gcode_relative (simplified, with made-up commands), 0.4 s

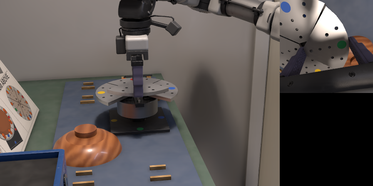R 654 46 128, 0 0 -100, -9 100 0, 87. Camera 589 959 446, 6 -94 -35, -100 -6 -3

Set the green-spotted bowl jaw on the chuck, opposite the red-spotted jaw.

G91 G1 X-3.1 Y4.6 Z-7.4 A0.2 B0.3 C2.5 S78.4
